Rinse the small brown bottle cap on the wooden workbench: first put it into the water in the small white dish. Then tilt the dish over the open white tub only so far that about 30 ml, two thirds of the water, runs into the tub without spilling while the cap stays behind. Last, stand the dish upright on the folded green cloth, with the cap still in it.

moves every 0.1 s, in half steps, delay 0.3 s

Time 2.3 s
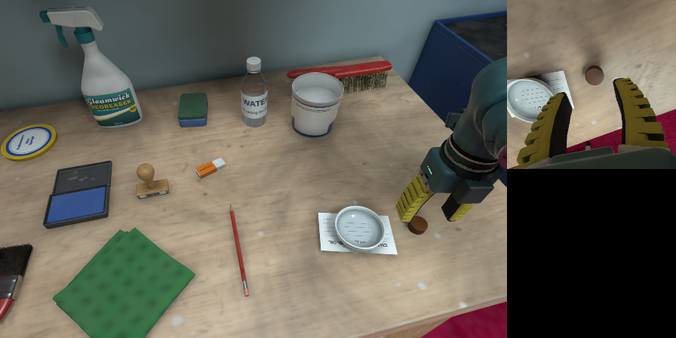C549 R571614323500600500600500503055e628522287

hold
R502502501500500500494
R505510504
R508522507498500499492
R507538509
R507546509500500500497
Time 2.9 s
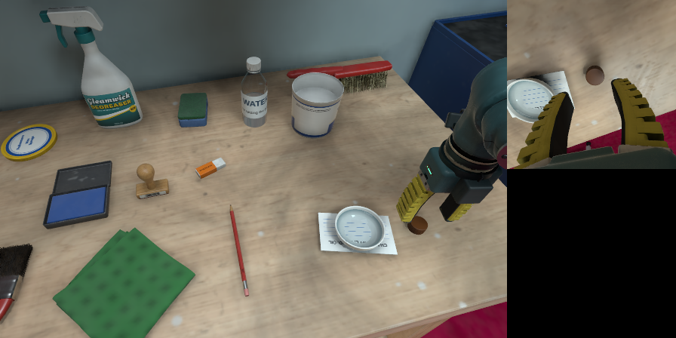C549 R571614323500600500600500503050e627523286

R506540507
R503528503
R500514500
R500504500
hold
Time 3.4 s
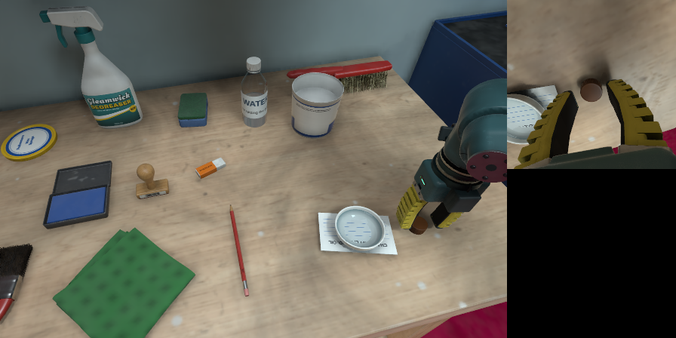C549 R573624325500600499600500503042e619526283

R500500500502500501479
R500500500
hold
hold
hold
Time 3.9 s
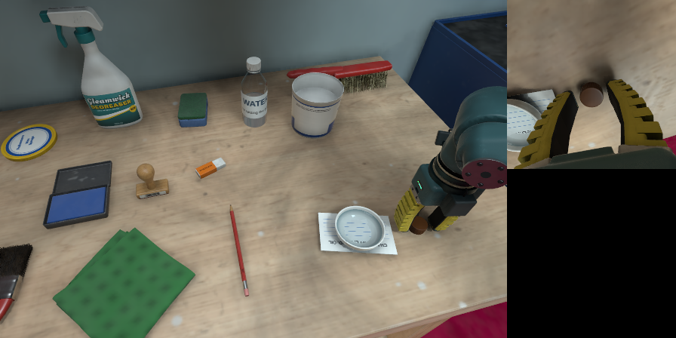C549 R573625325500600500600500503040e620526284

hold
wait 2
R498492499
R496478499
R490462498
R479450498
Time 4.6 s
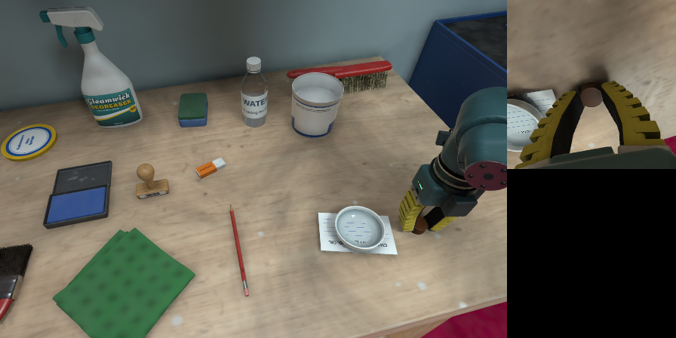C549 R573625325500600500600500503025e620526284

R463450496498498499500
R448460494498496499500
R430478492500494500500
R418492489500494500500
R420500490498494499500
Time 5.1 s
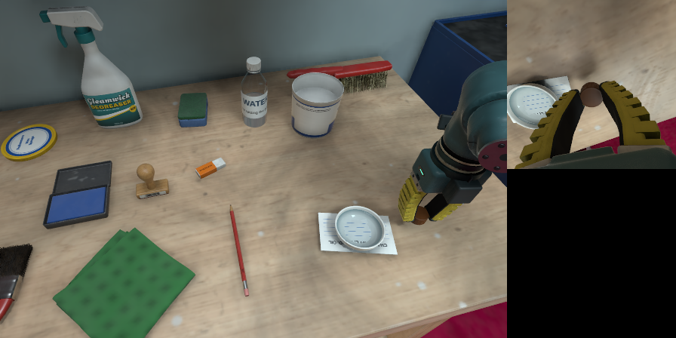C549 R567614325500600500600500504025e624525289

R433502490498494499500
R453502494
R470502494
R486500497
hold
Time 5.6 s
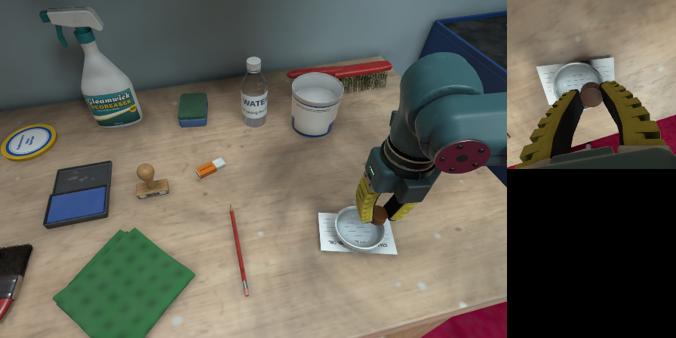C549 R548613322500600500600500509025e614531298

hold
hold
R499508502
R499518502
R500528500
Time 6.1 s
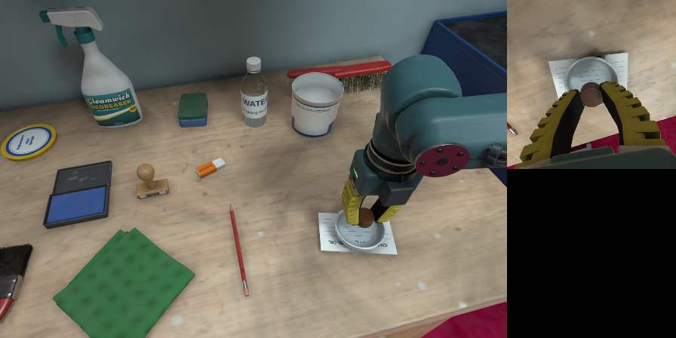C549 R545613321500600500600500509025e612531299

R502534501
R502532501
R500524500
R501518498
R498512499
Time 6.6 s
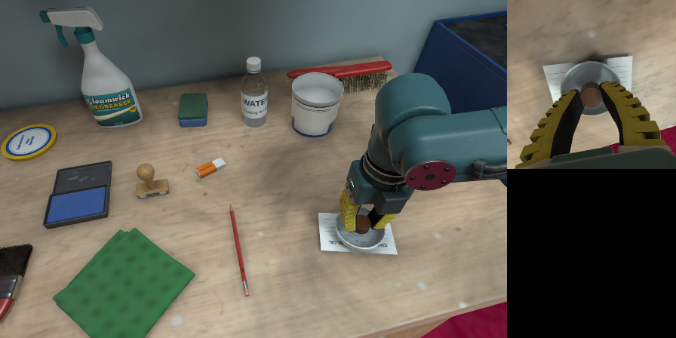C549 R545620322500600500600500509025e610532299

R500506500
hold
hold
R500500500500498500504
hold
